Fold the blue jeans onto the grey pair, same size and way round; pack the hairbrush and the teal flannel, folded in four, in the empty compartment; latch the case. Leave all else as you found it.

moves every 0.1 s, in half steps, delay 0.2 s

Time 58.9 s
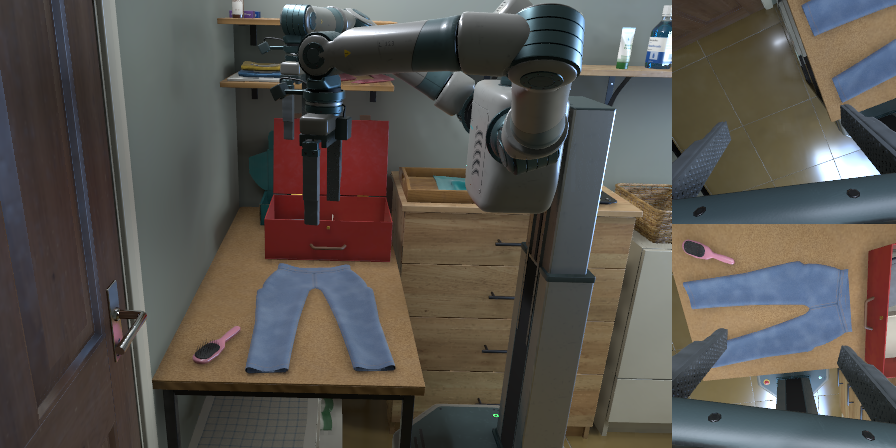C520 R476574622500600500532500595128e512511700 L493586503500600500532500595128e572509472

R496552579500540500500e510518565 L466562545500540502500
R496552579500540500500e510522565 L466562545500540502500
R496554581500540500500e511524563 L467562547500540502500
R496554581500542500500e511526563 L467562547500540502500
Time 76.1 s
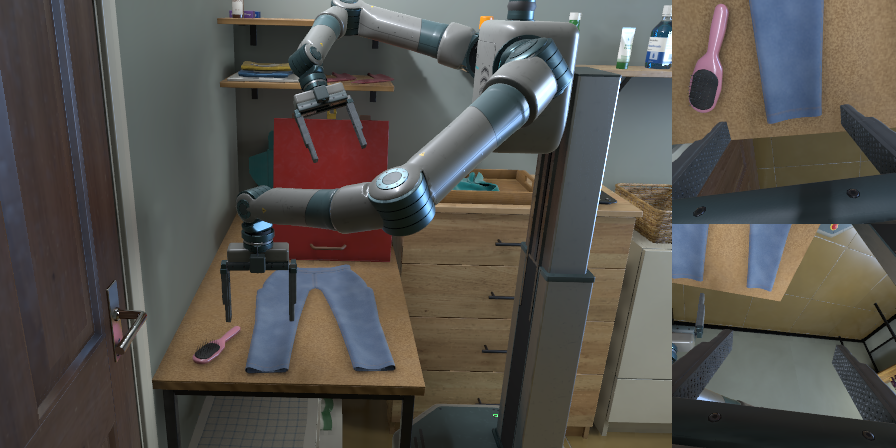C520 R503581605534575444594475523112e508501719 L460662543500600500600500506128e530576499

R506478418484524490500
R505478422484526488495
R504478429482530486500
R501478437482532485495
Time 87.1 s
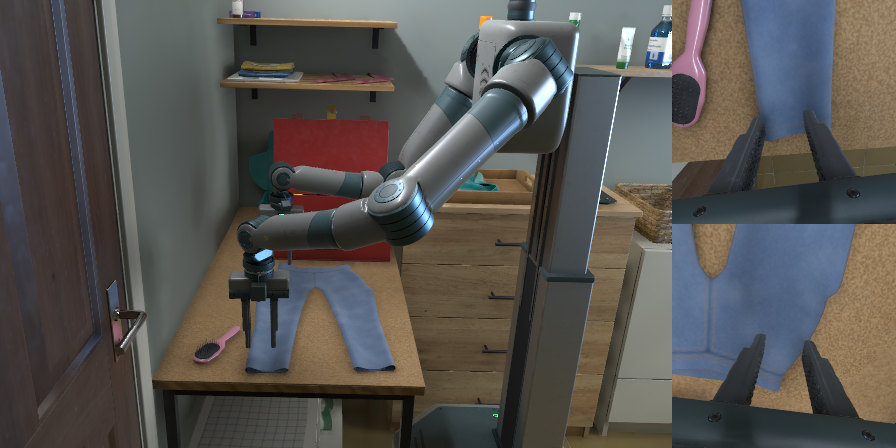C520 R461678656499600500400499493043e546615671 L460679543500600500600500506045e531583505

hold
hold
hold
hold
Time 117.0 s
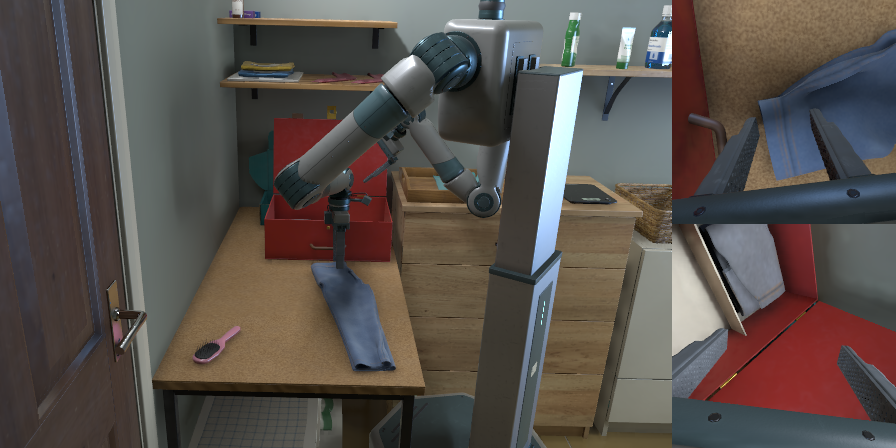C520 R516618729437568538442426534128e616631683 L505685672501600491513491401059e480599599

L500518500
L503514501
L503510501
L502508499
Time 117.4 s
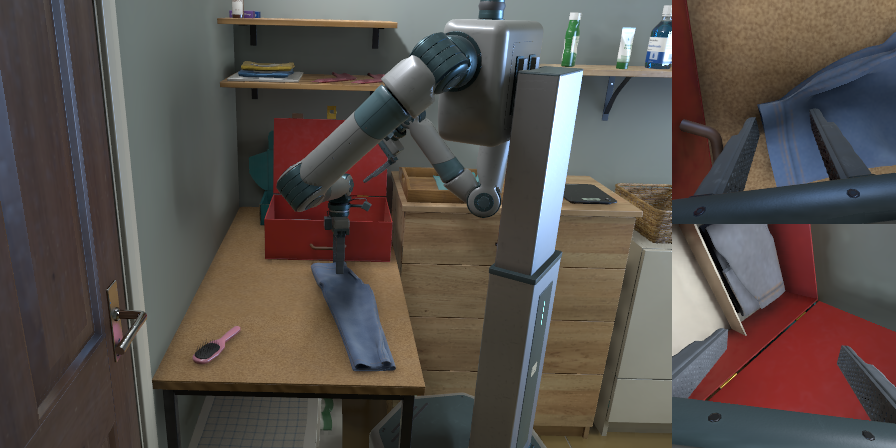C520 R516618729437568538442426534128e616631683 L505689672501600491513491401059e481600600

hold
hold
L501504497497500499495
L502504495496500500490
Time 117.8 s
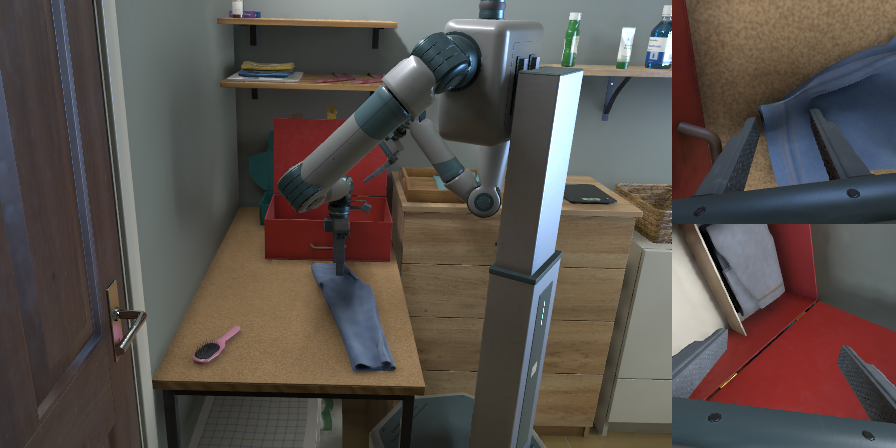C520 R516618729437567538442426534128e616631683 L505690672501600492513491401059e481601600

L503504492
L503504492496500500495
L504504489
L503504487496500500495
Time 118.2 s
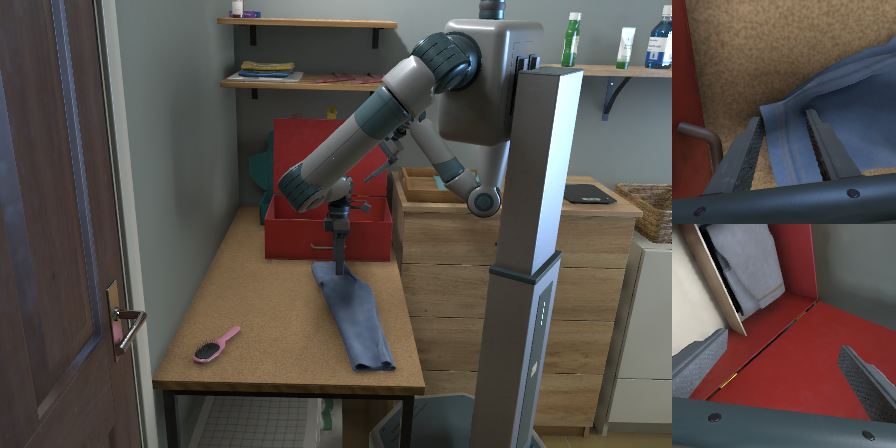C520 R516618729437568538442426534128e616631683 L505690672501600490513490401046e481601600

L504504487
L504504487496500500494
L503504485
L503504485496500500494
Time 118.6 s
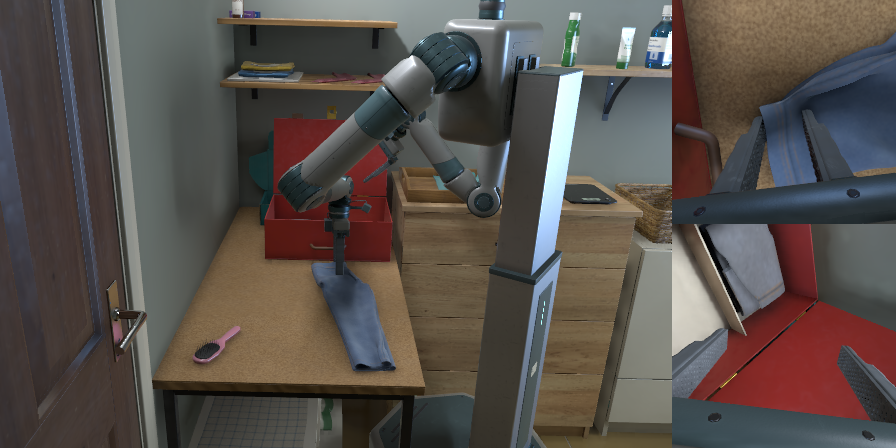C520 R516618729437567538442426534128e616631683 L505690671501599489513489401037e481601600

L503504485
L504502487497500499494
L503502485
L503502485499500498495
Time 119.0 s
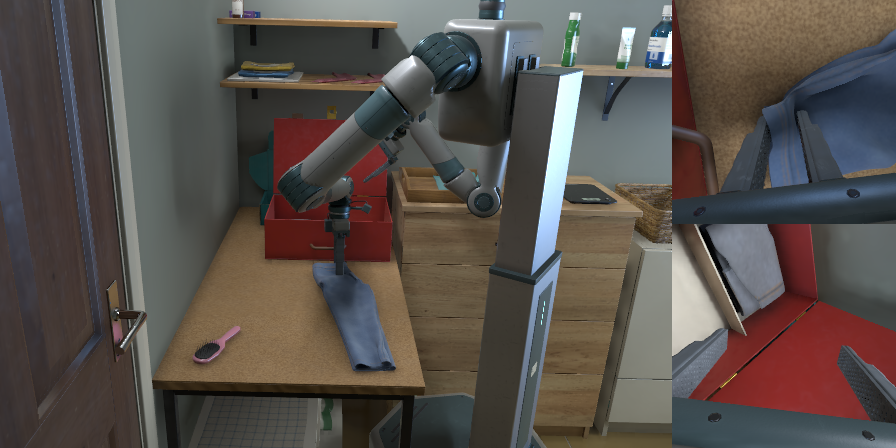C520 R516618729437567538442426534128e616631683 L505690669501599488513488402026e481601600

L503502485
L503502487500500500494
L504502489
hold
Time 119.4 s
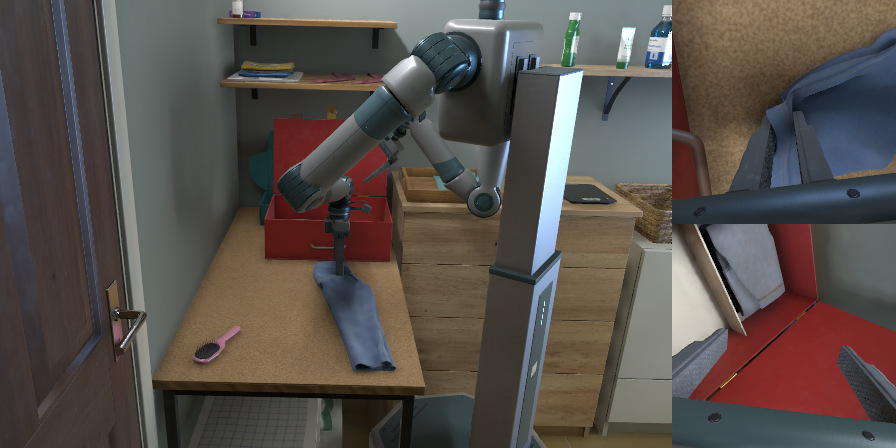C520 R516618729437567538442426534128e616631683 L505690668502599488513487402018e481600598

L504502494498500501497
hold
L503502496498500501494
L503502496500500500500
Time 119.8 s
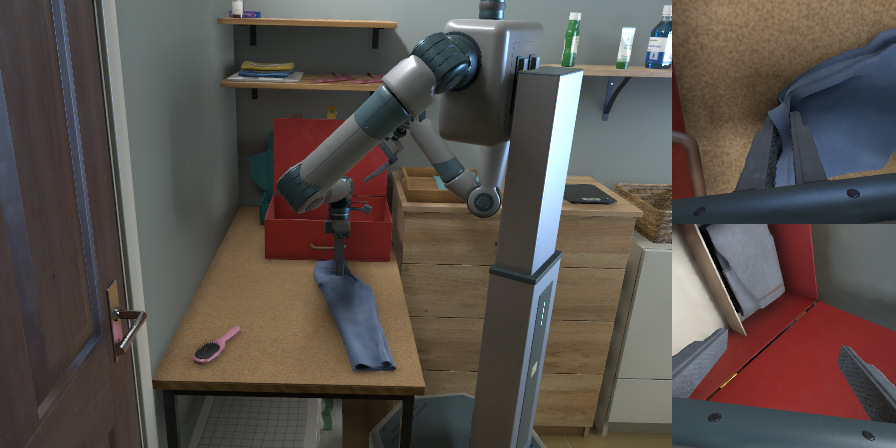C520 R516618729437567538442426534128e616631683 L505690667502599487513487402015e481600597

hold
hold
L503502496500500500496
L503502496500500500490
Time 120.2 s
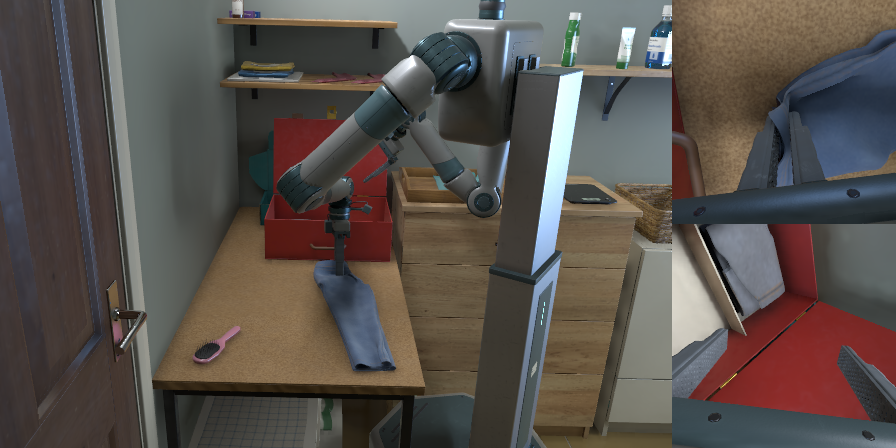C520 R516618729437567538442426534128e616631683 L505690667502599487513487402013e481600597

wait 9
L504500498
L503496496
L502486495503502501500
L501476493507502501500
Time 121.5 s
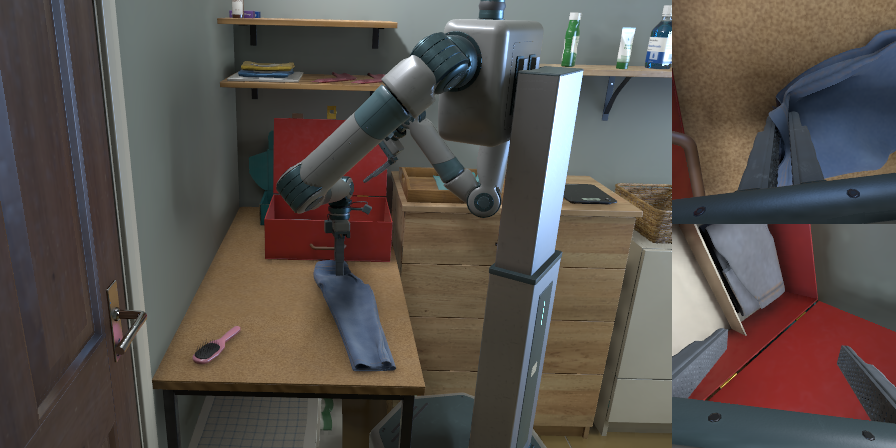C520 R516618729437567538442426534128e616631683 L505690667502599488513487402012e481600597

L498462492510502502500
L498450492512500501500
L498438492513502503500
L495432491514502502500
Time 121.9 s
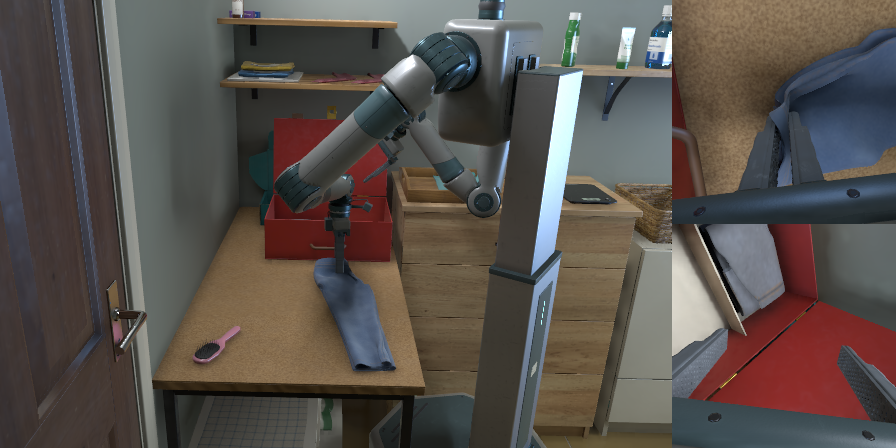C520 R516618729437567538442426534128e616631683 L505685666501600492512492401012e478598592

L492426493514502502500
L491422496514502502500
L490416498517502503500
L491414500519502502500
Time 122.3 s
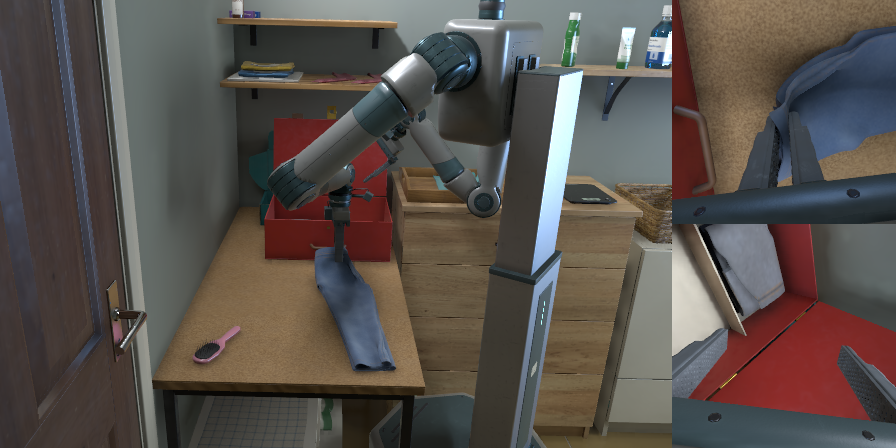C520 R516618729437567538442426534128e616631683 L504674664500600500511500401012e475593585

L487408502521502503500
L481402503523504502500
L475396504526504503500
L473392505526504503500
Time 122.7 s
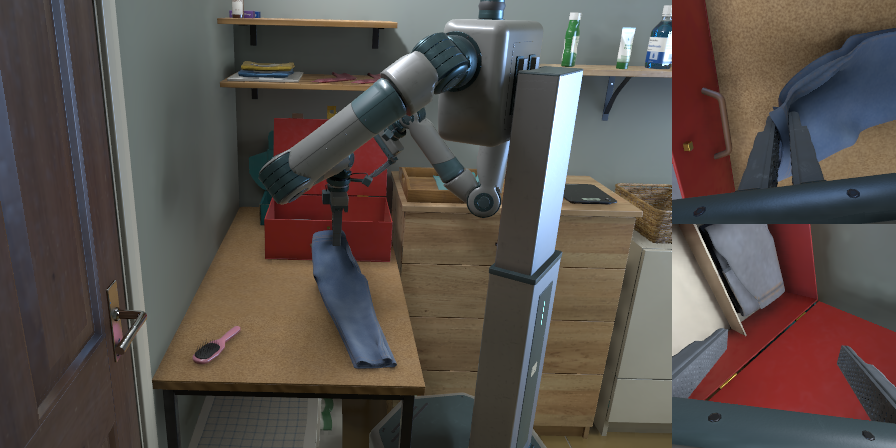C520 R516618729437567538442426534128e616631683 L502659664499599511510511401012e471586577

L470390506526502503500
L468386507526502502500
L467386506526504503500
L465384507528504502500
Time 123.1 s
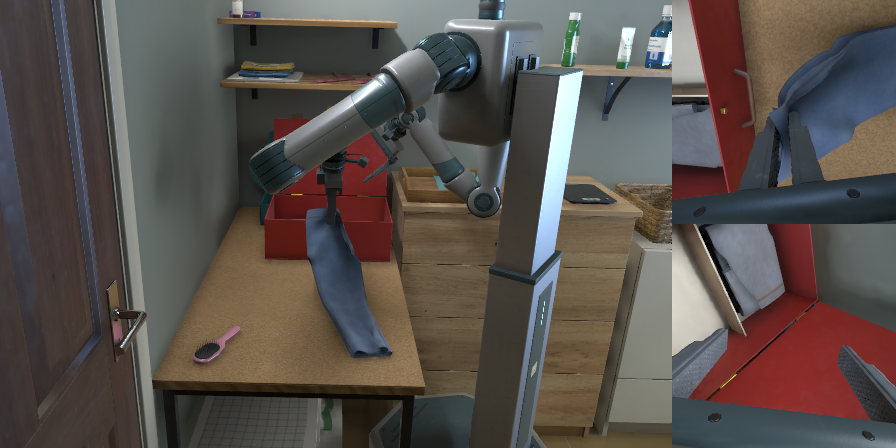C520 R515618729437567538442426534128e616631683 L496641665498596526507527404012e467577568

L467388506528504502500
L467390506526502503500
L471394506525502501500
L472396507523502502500
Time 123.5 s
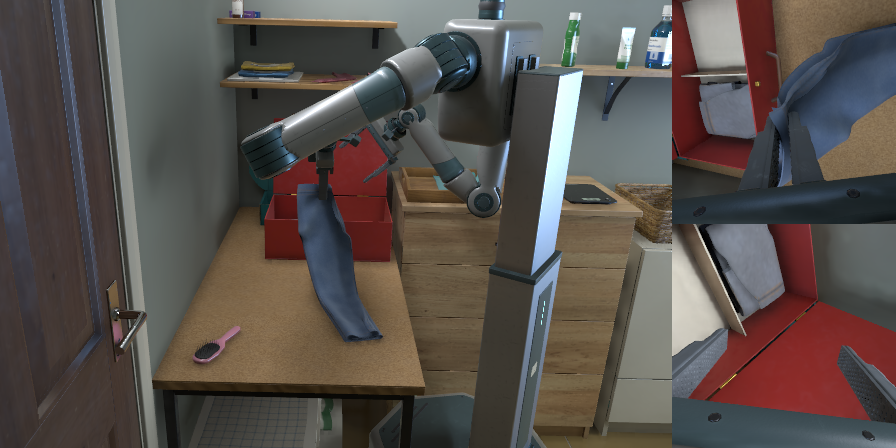C520 R516618729437567538442426534128e616631683 L490622666498591541505541409011e465566557

L475402508522504500500
L476408510521504501500
L486436507
L493464504
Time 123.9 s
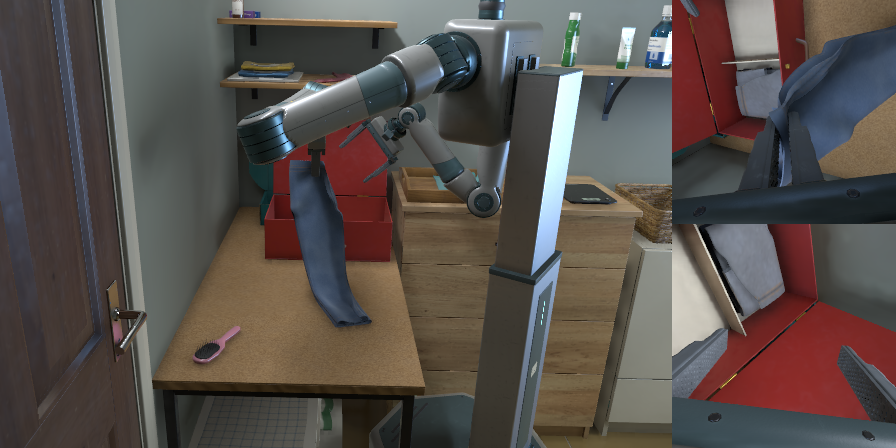C520 R516618729437567538442426534128e616631683 L485605667498585553504553415011e465556550

L501488502503500501500
hold
hold
hold
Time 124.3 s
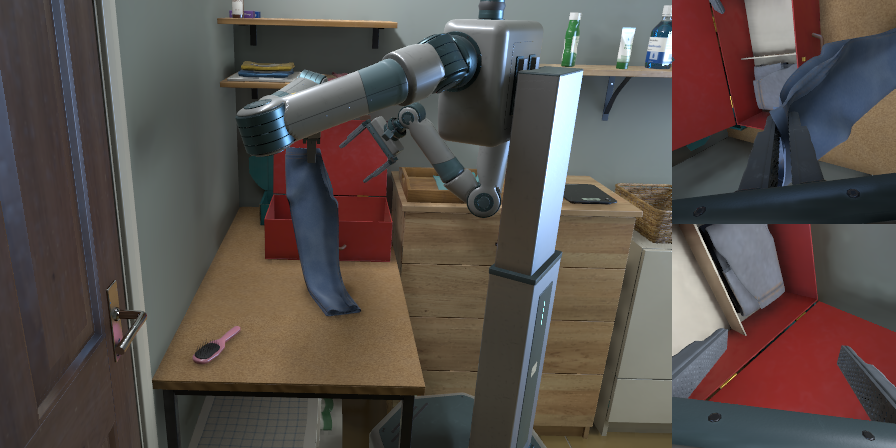C520 R516618729437568538442426534128e616631683 L483599668498582557503557418011e465554548

hold
hold
L504498500
hold
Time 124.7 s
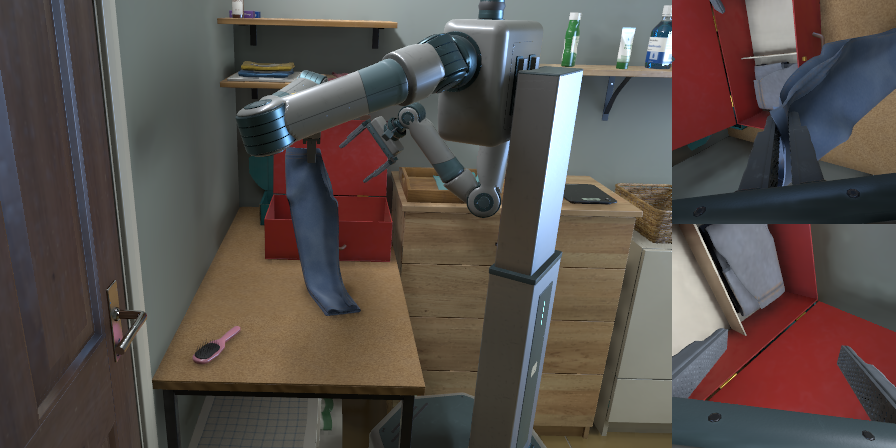C520 R516618729437567538442426534128e616631683 L483599668498582557503557418011e465554548

hold
L503492501503500501500
L496468505507500501500
L486440507513502500500
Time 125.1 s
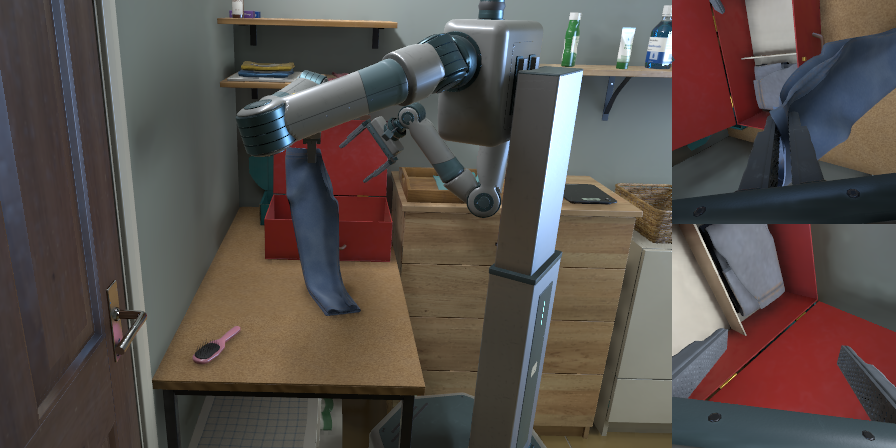C520 R516618729437568538442426534128e616631683 L483599668498582557503557418011e465554548

L479418511516504501500
L475412513519504502500
L476412514521502501500
L477412516521502501500
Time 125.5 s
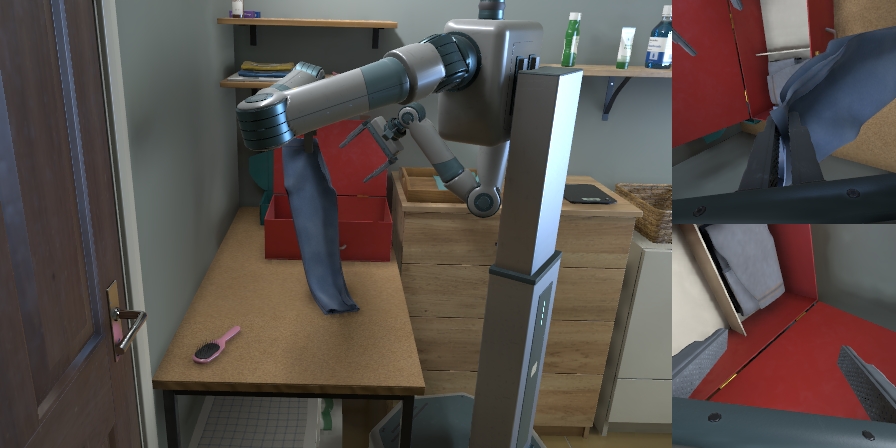C520 R516618729437567538442426534128e616631683 L480588669499578563502563423011e465549545

L479412515521502501500
L480412514519504502500
L482412514521504501500
L486414512520504499500
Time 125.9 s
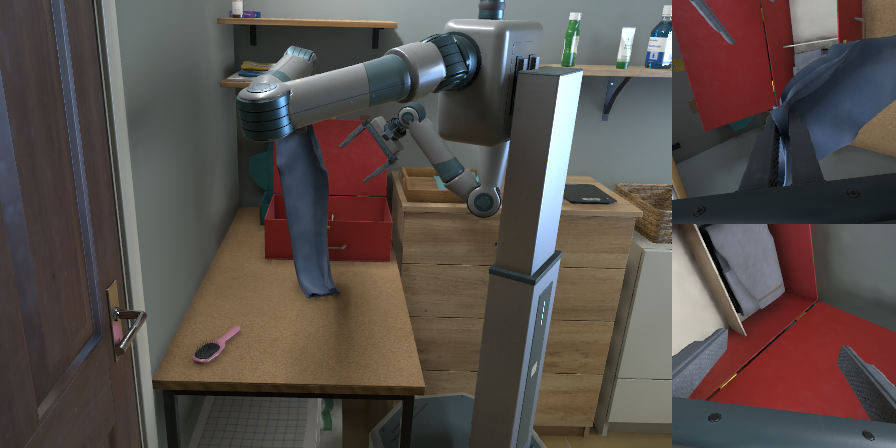C520 R516618729437567538442426534128e616631683 L475574671500570572500572430011e466544541

L488414513520502499500
L491416513519502502500
L495416512517502503500
L496416511516502501500
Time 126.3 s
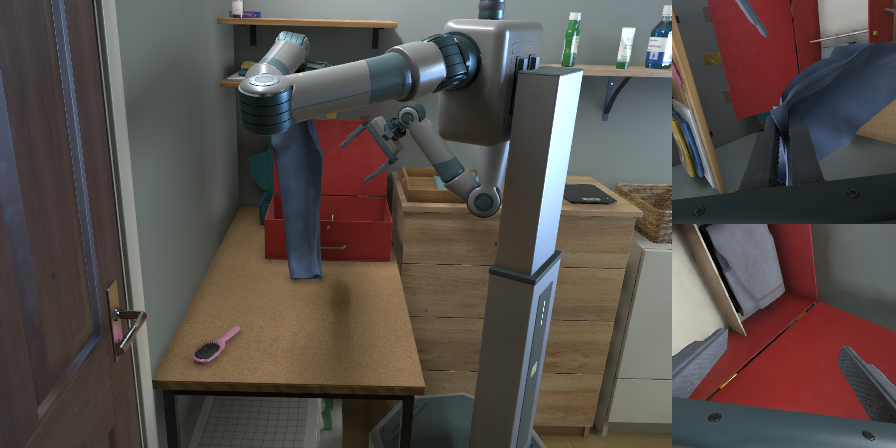C520 R516618729437567538442426534128e616631683 L473560673501562579500579438012e466541539

L499416507513502500500
L499418507511502499500
L501420506509500500500e492476506
L502420508509500500500
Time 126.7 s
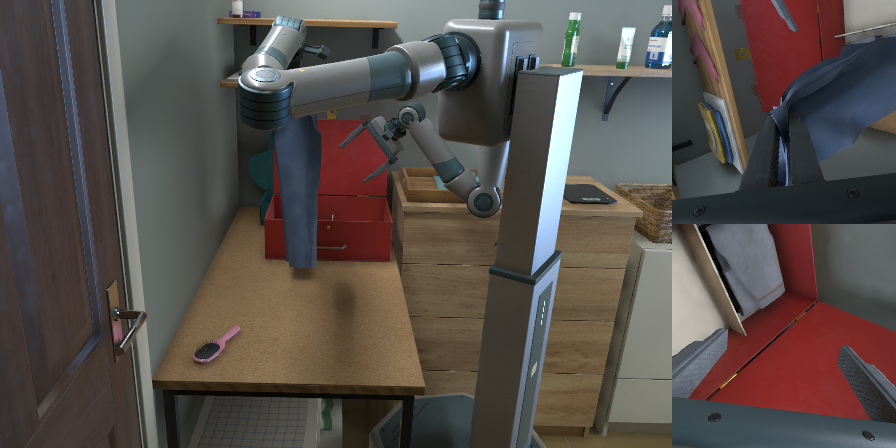C520 R516618729437567538442426534128e616631683 L471546675502555583499583445012e466538540

L502420508509500500500
L502422508509500500500
L503426505509500500500
L503432505509500500500
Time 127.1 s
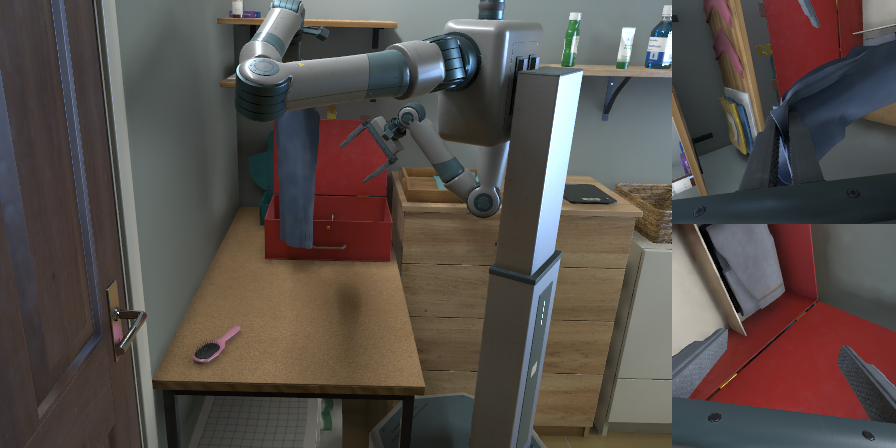C520 R516618729437567538442426534128e616632683 L471533676502551586499586449012e464534542

L504442503507500501500
L504454503
L504466503504500500500
L504476503
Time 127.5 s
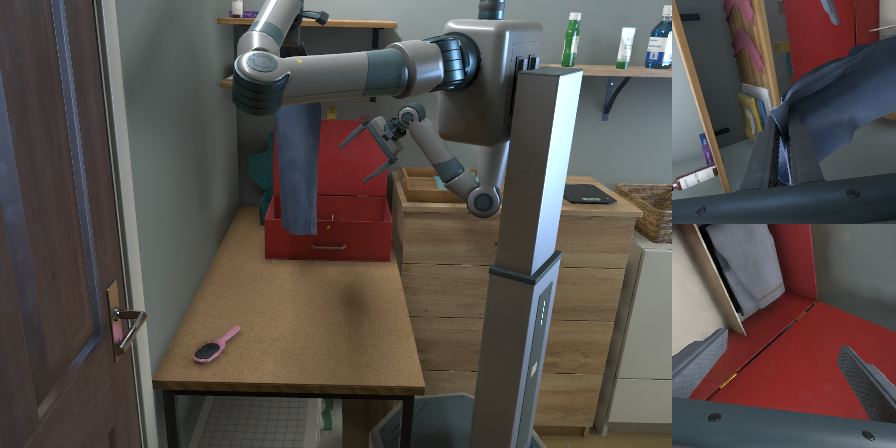C520 R516618729437567538442426534128e616632683 L471523676502548588499588452012e463532544

L504486503
hold
hold
hold
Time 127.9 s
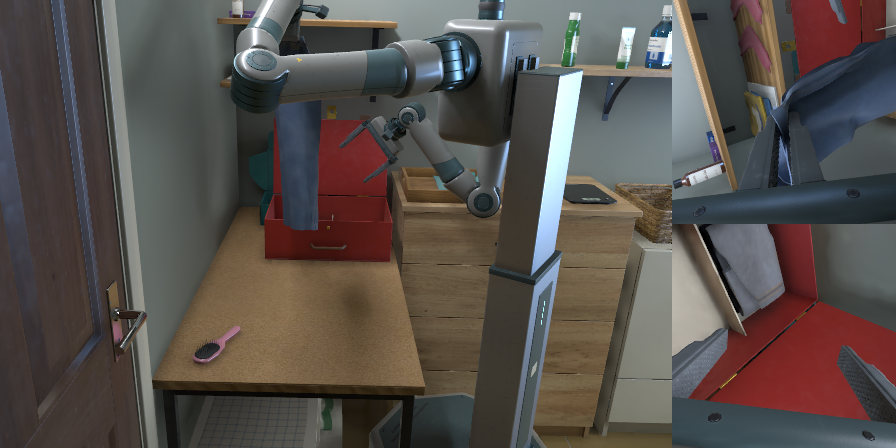C520 R516618729437568538442426534128e616632683 L471520677502547588499588453012e462531545

hold
hold
hold
hold
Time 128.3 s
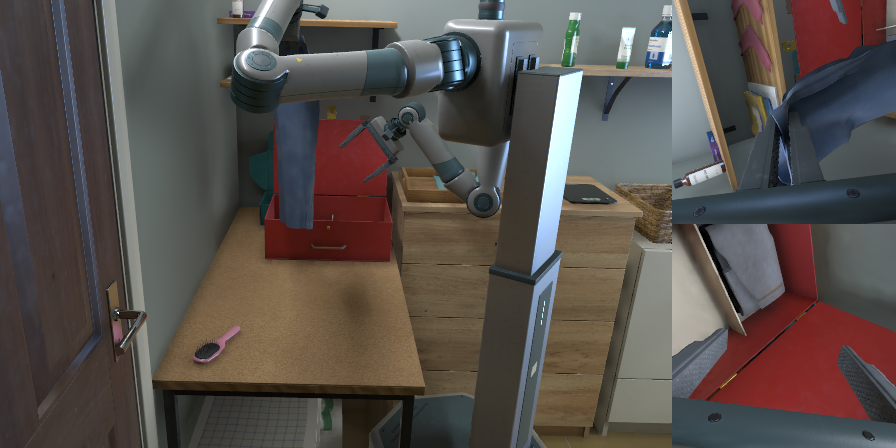C520 R516618729437568538442426534128e616632683 L471520677502547588499588453012e462531545

hold
hold
hold
hold
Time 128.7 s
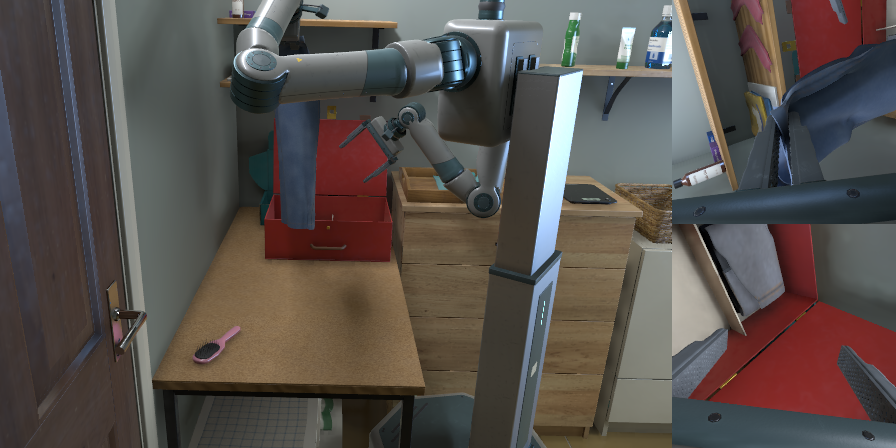C520 R516618729437568538442426534128e616632683 L471520677502547588499588453012e462531545

hold
hold
hold
hold
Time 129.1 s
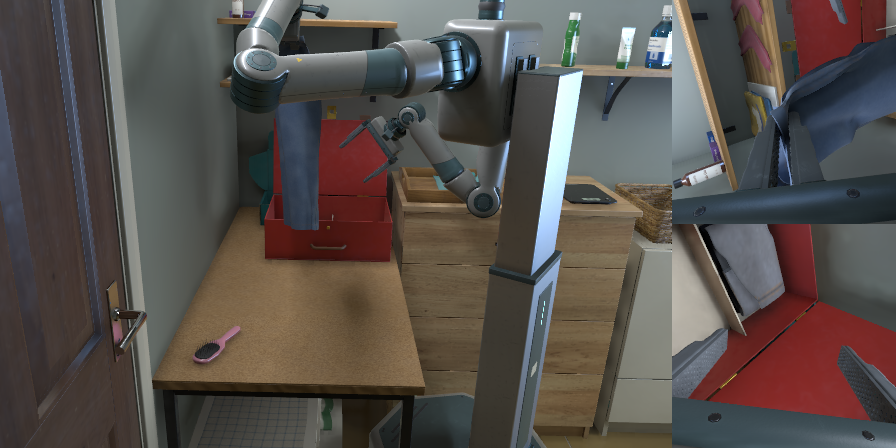C520 R516618729437568538442426534128e616632683 L471520677502547588499588453012e462531545

hold
hold
hold
hold
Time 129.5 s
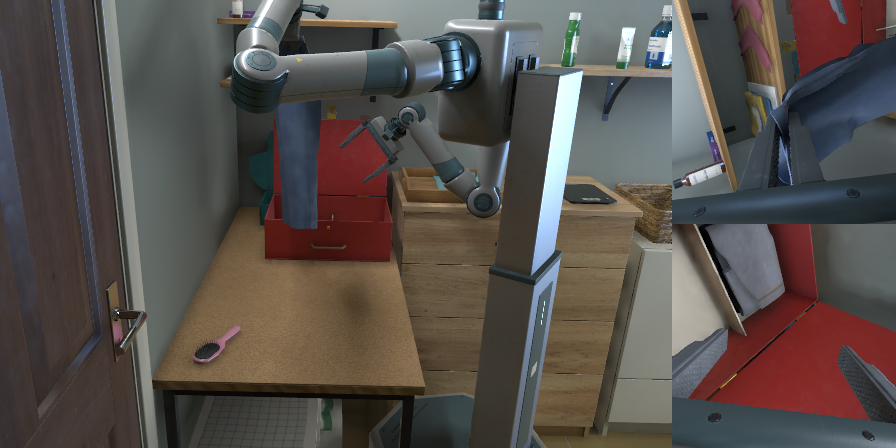C520 R516618729437568538442426534128e616632683 L471520677502547588499588453012e462531545

hold
hold
hold
hold
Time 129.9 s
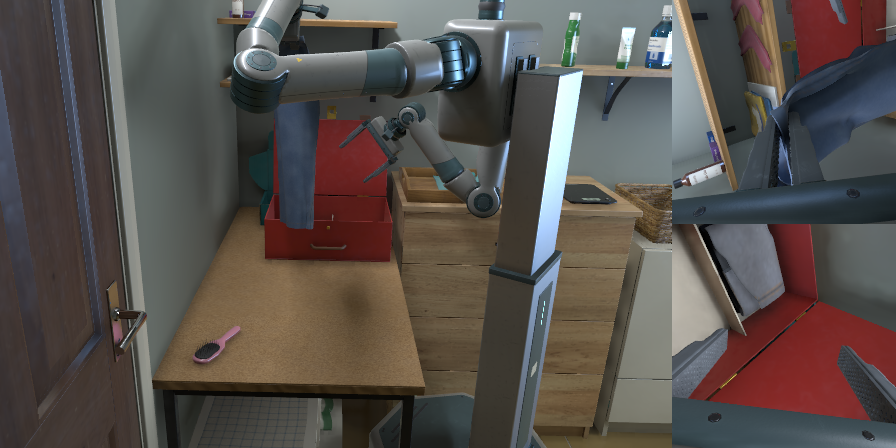C520 R516618729437568538442426534128e616632683 L471520677502547588499588453012e462531545

hold
hold
hold
hold
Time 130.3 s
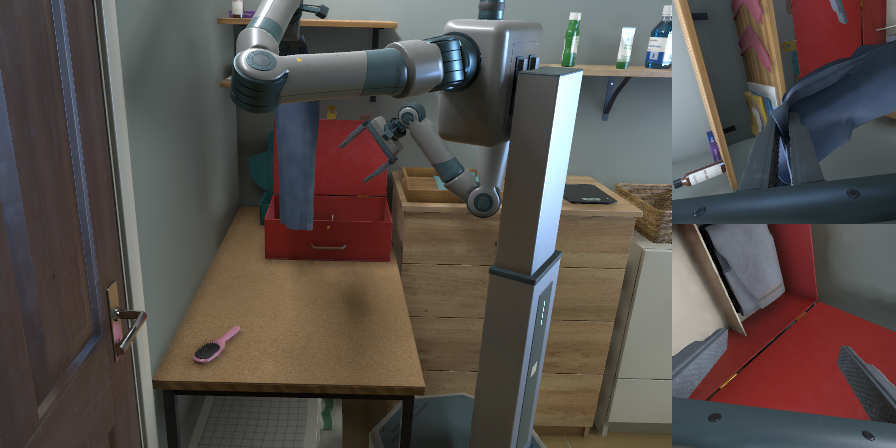C520 R516618729437568538442426534128e616632683 L471520677502547588499588453012e462531545

hold
hold
hold
hold
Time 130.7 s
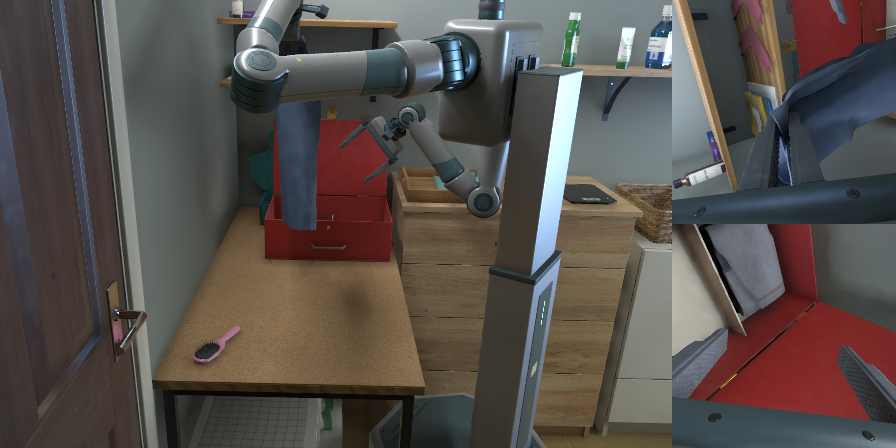C520 R516618729437568538442426534128e616632683 L471520677502547588499588453012e462531545

hold
hold
hold
L505496502
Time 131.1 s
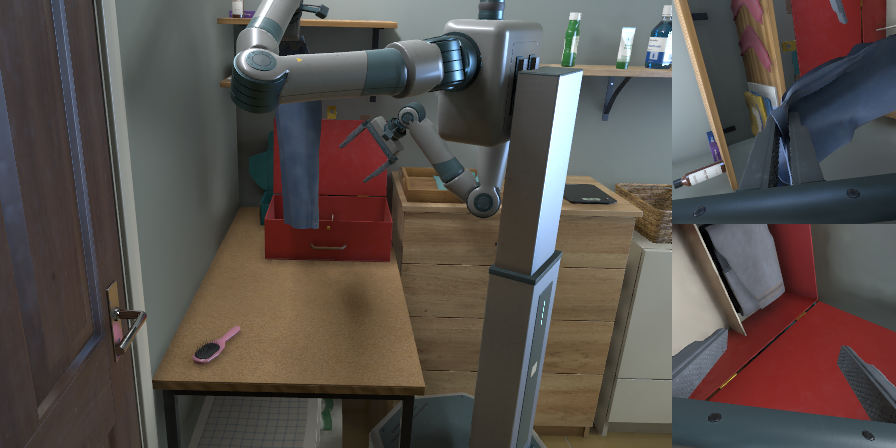C520 R516618729437568538442426534128e616632683 L471520677502547588499588453012e462531545

L505496506
L506496512
L505498518
L504498525
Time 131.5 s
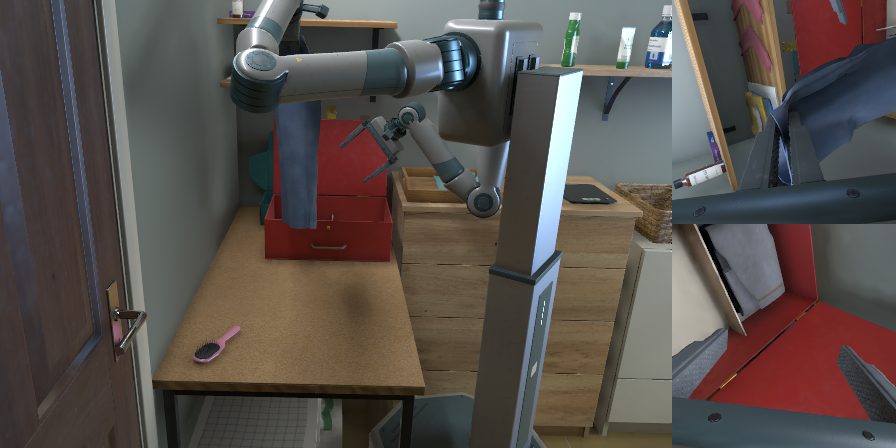C520 R516618729437567538442426534128e616632683 L471520678502547588499588453012e462531546

L505496531
L506496538
L507496544
L508498550
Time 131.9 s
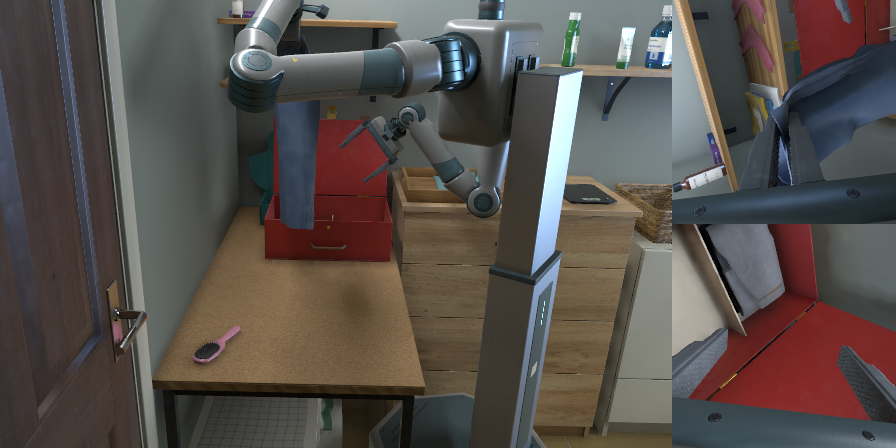C520 R516618729437568538442426534128e616632683 L471520682502547588499588453012e459532551

L508498555
L508498559
L507498562
L508498563
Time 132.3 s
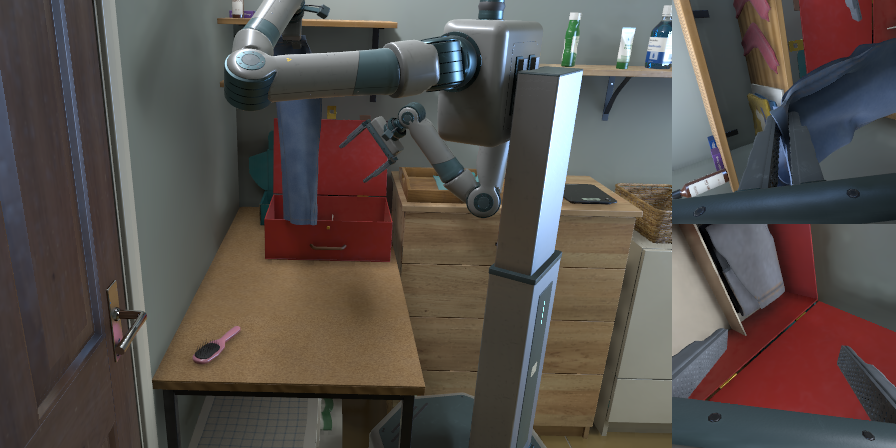C520 R516618729437568538442426534128e616632683 L471521691502547588499588453012e455532561

L508498563
L507498562
L507498557
L505498554
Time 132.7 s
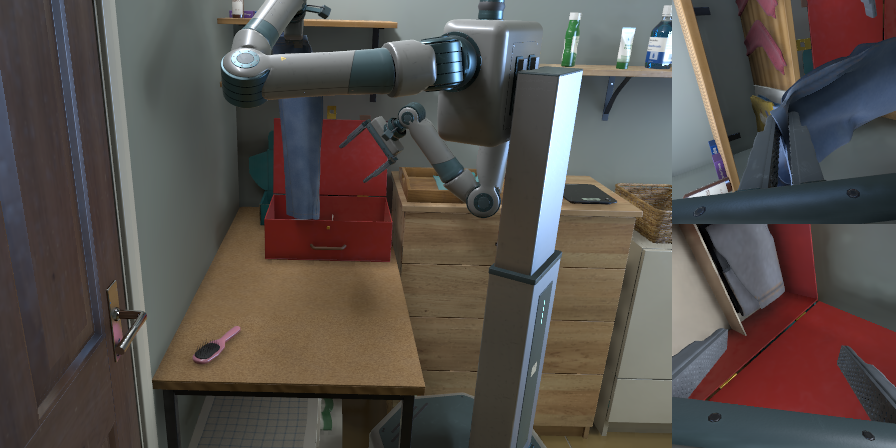C520 R516618729437568538442426534128e616632683 L472521702502547588499588453012e452533573

L506498546
L506500542
L506500538
L506506533
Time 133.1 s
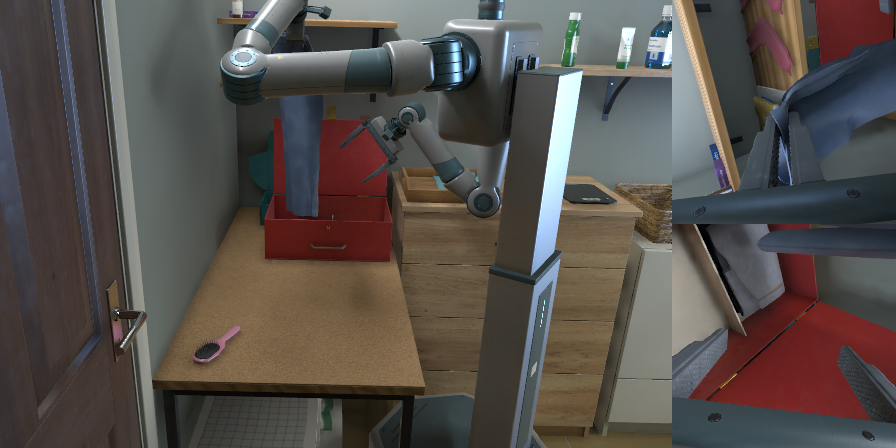C520 R516618729437568538442426534128e616632683 L472521710502547588499588453012e451533582

L505512531
L506522529498500501500
L505530527
L506536524498500501500e500514513
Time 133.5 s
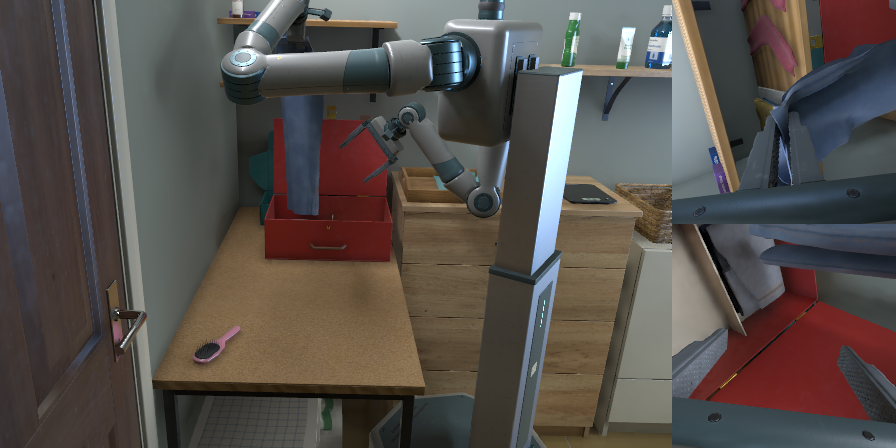C520 R516618729437568538442426534128e616632683 L472523716502547588499588453012e450534587

L504542521
L505544518498500501500
L505544513
L504540512498500501500
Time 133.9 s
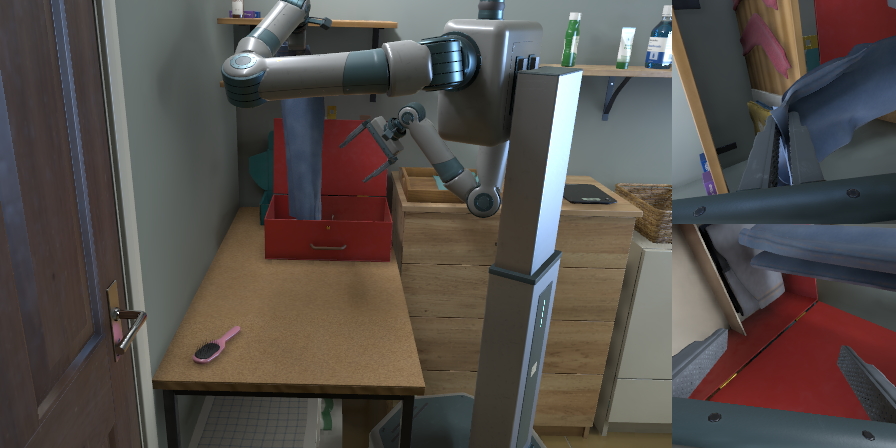C520 R516618729437568538442426534128e616631683 L472531720502548588499588452012e451537589

L505538509
L504532507
L505528504
L505522502
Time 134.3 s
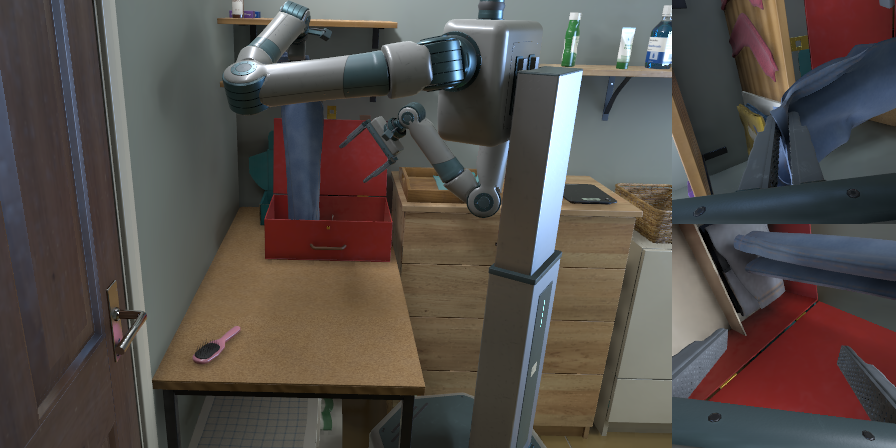C520 R516618729437568538442426534128e616631683 L472538721502549587499587451012e451541589

L505518502498500501500
L505510502
L505506502
hold
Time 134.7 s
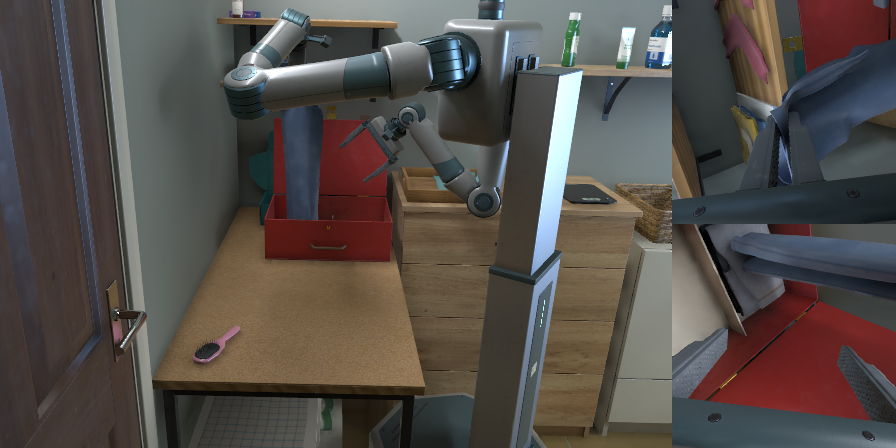C520 R516618729437568538442426534128e616631683 L472542722502550587498587450012e451543589

hold
hold
hold
hold
